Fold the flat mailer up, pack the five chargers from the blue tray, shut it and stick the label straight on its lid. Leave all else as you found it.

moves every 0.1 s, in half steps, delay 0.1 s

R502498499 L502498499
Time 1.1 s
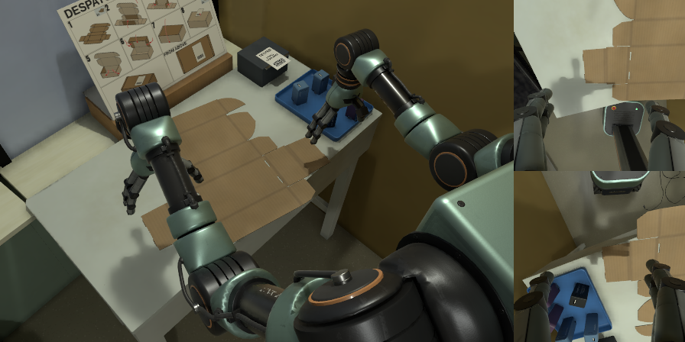C553 R558701436500600500411500455126t500425646i512574647m488574647e599649368 L460685376500600500589500545126t500575645i512426647m488426647e496654310

B504500503
B515499512
B530499524
R497502504 B542499534
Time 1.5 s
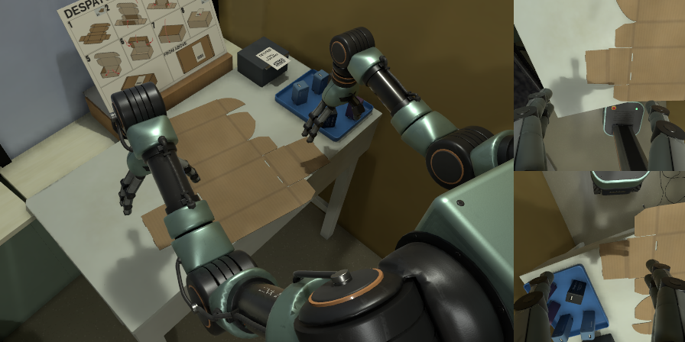C553 R551700440500600500412500452126t500425646i512574647m488574647e594649374 L455685376500600500588500548126t500575645i512426647m488426647e492654312

B548500538
B548500538
B544499535
B532499527
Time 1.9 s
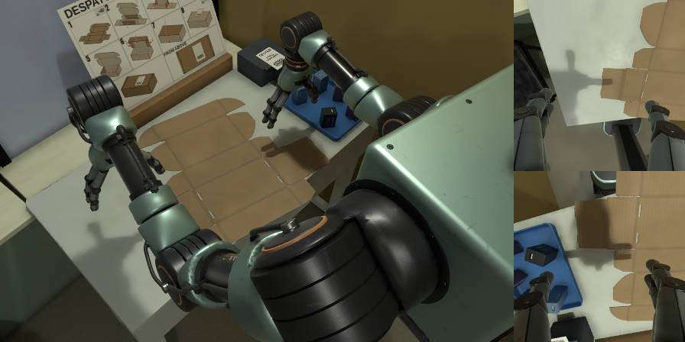C553 R524702454500600500418500443126t500425646i512574647m488574647e575649391 L436686380501600500582500557126t500575645i512426647m488426647e481654319

B516500514
hold
L507492492
hold
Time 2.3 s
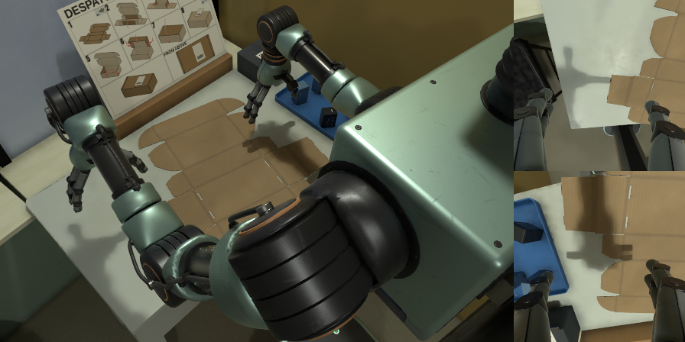C553 R519701455500600500419500441126t500425646i512574647m488574647e570650394 L432686379500600500581500559126t500575645i512426647m488426647e478654320

hold
hold
hold
hold
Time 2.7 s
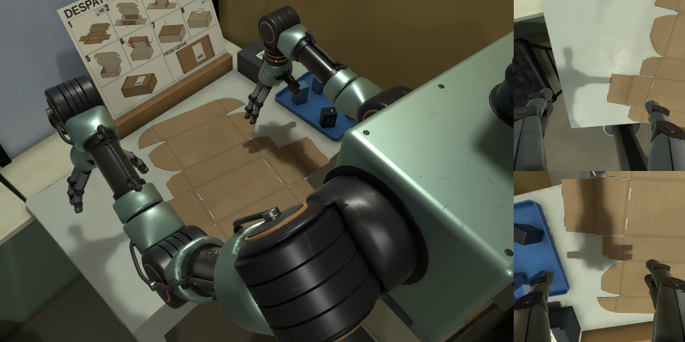C553 R519701455500600500419500441126t500425646i512574647m488574647e570649394 L432686380500600500581500559126t500575645i512426647m488426647e478654320

hold
hold
hold
R502500499 L500500500
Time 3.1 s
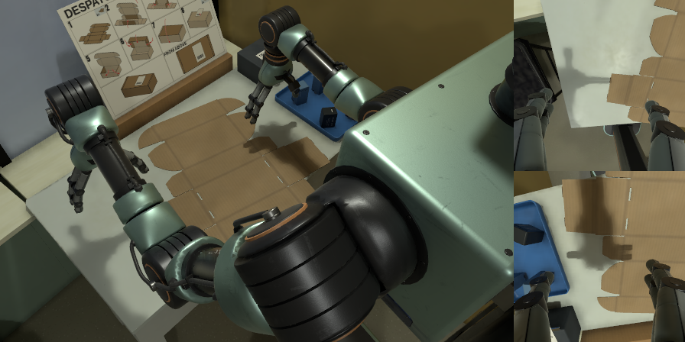C553 R519701455500600500419500441126t500425646i512574647m488574647e570649394 L432685379500600500581500559126t500575645i512426647m488426647e478654320

R502510499e497508504 L500510500e499510503
R502526499e497526504 L502526499e499526503
R502540499e497538504 L504540498e499540503
R502542499e499540503 L502542499e499542503
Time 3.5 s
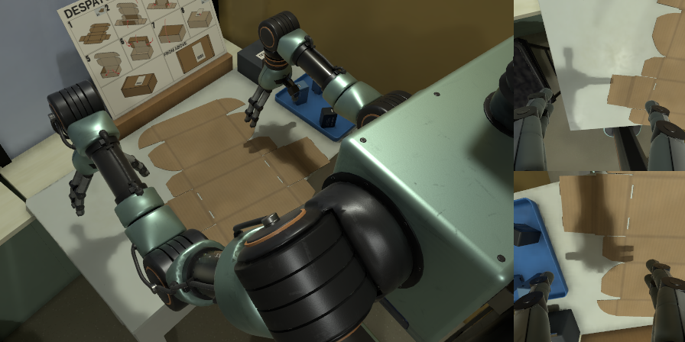C553 R519707455500600500419500441126t500425646i512574647m488574647e570654394 L432691379500600500581500559126t500575645i512426647m488426647e478659320

R502538499e499540503 L502538499e499540503
R502526499e499530503 L502526499e497530504
R502508499
hold
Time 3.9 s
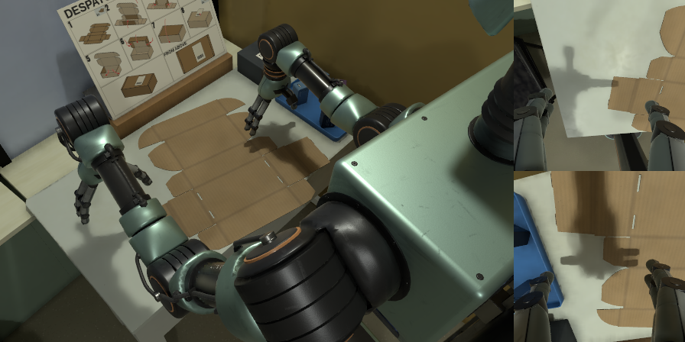C553 R519713455500600500419500441126t500425646i512574647m488574647e570661394 L432697379500600500581500559126t500575645i512426647m488426647e478665320

hold
hold
hold
R500500487492512502500t500506500i500494500m500494500 L518506513510510493500t500493500i500507500m500507500
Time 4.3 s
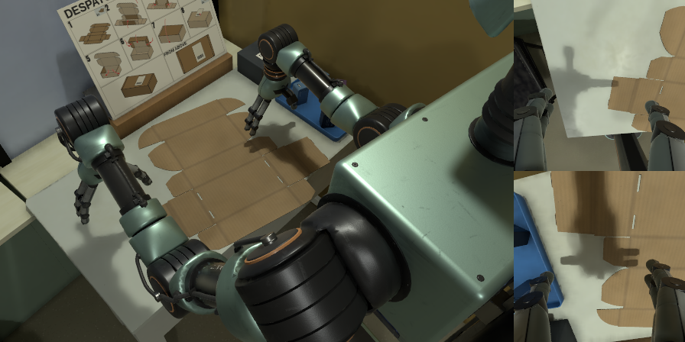C553 R519712455500600500419500441126t500425646i512574647m488574647e570661394 L432697379500600500581500559126t500575645i512426647m488426647e478665320

R497500472484524504500t500512500i500488500m500488500 L532512526520522487500t500488500i500512500m500512500
R494500467480532504500 L539514531524526485500t500488500i500512500m500512500
R494502467478532505500t500510499i500490499m500490499 L540514533526526484500t500490500i500511500m500511500
R494502467478530505500t500507500i500489500m500489500 L541516535525526482500t500493500i500511500m500511500
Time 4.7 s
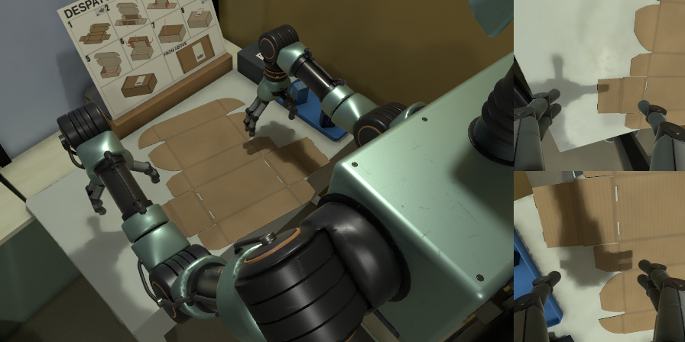C553 R517713449496599487409491458107t500437646i512561647m488561647e571660395 L440700386511598514588483544106t500562646i512439647m488439647e479667318

R496502466478530505500t500506500i500489500m500489500 L538516534525526482500t500495500i500511500m500511500
R496502466480532504500t500505500i500488500m500488500 L537514535526526484500t500495500i500511500m500511500
R496502466480532504500t500506500i500496500m500496500 L538516534526526484500t500494500i500504500m500504500
R496502466478530505500t500507500i500495500m500495500 L538516534526526484500t500493500i500504500m500504500
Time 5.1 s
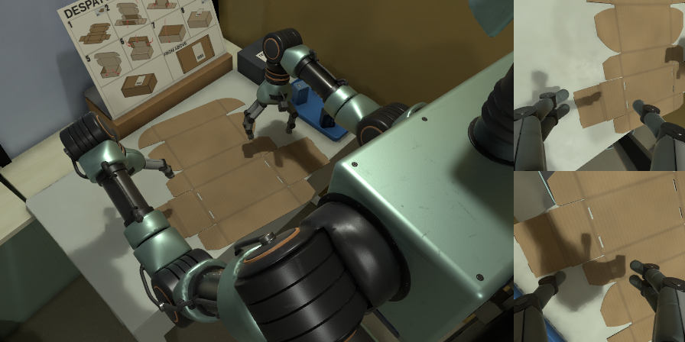C553 R516714442489596474403484482087t500445646i512549647m488549647e573662395 L448703394527592528592467522087t500555646i512451647m488451647e480667317

R497502468478530505500t500508500i500497500m500497500 L538516534524526485500t500492500i500503500m500503500
R496502466478532505500t500501500i500496500m500496500 L539516536525526482500t500499500i500504500m500504500
R494502467480532504500t500512500i500486499m500486499 L539516536525526482500t500488500i500514499m500514499
R496502466480530504500t500503500i500499500m500499500 L539516536526526484500t500498500i500501500m500501500
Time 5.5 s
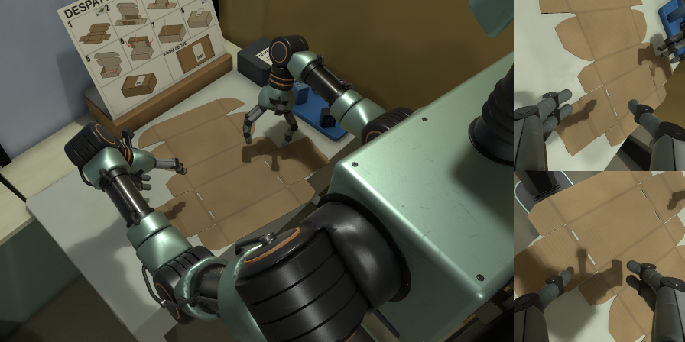C553 R514714435479591463402480507076t500451646i512544647m488544647e576665394 L456707402544582536589454498076t500549646i512456647m488456647e480667319

R494500467478530505500t500504500i500498500m500498500 L537516535526526484500t500497500i500502500m500502500
R496502466478530505500t500498499i500506500m500506500 L536520533526526484500t500502499i500494500m500494500
R496502466480530504500 L535524531524524485500
R496502466480530504500t500499500 L526544524519520488500i500497500m500497500
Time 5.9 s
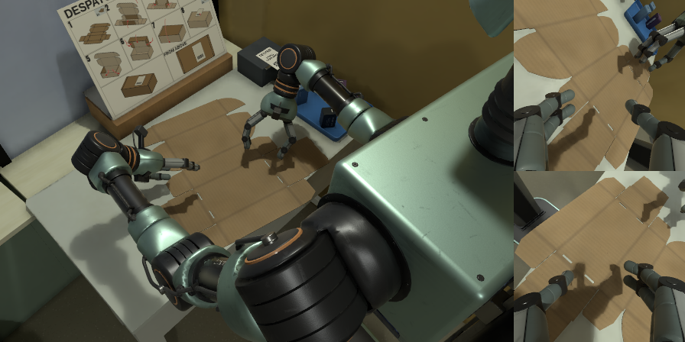C553 R513715428468584456407480531073t500454645i512544647m488544647e581668391 L463711410560570540580447473073t500546646i512456647m488456647e479663325

R495502469480528506500 L516558514513514491500
R497504468480528506500 L509544504509508495500
R496502466480530504500 L504518500
R497502463480532504500 L501502497
